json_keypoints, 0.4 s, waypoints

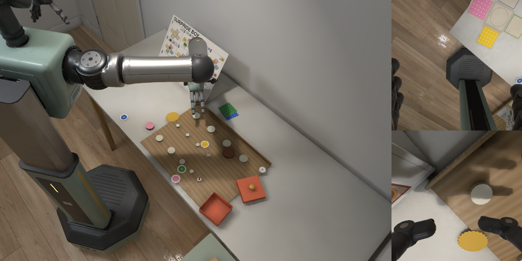R 390 -511 94, -6 -2 -100, -94 -34 6, 45, tips 0 -32 129, 23 103 129, 0 31 131, -23 102 129. L 449 183 396, 0 0 -100, 0 -100 0, 126, tips 0 76 145, 23 -74 147, 0 -74 147, -23 -74 147. Base. Camera -594 -731 1252, 56 12 -82, 23 -97 1
{"right": {"points": [397.7, -508.6, 213.4, 420.8, -499.5, 91.6, 360.0, -521.6, 95.7], "thumb": [0.0, -31.9, 129.1], "index": [23.0, 102.9, 128.8], "middle": [0.0, 30.6, 130.8], "ring": [-23.0, 102.3, 129.3]}, "left": {"points": [449.0, 182.7, 516.4, 448.7, 109.6, 396.3, 448.7, 255.7, 396.4], "thumb": [0.0, 75.7, 144.9], "index": [23.0, -74.1, 146.5], "middle": [0.0, -74.1, 146.5], "ring": [-23.0, -74.1, 146.5]}, "base": [0.0, 0.0, 0.000]}

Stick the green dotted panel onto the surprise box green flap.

{"right": {"points": [364.9, -612.3, 211.6, 382.5, -599.4, 89.3, 330.4, -637.7, 94.9], "index": [23.0, 102.7, 128.5], "middle": [0.0, 31.1, 130.8], "ring": [-23.0, 102.8, 129.8]}, "left": {"points": [448.6, 182.7, 516.5, 448.3, 109.5, 396.6, 448.3, 255.6, 396.5]}, "base": [0.0, -0.1, 0.000]}
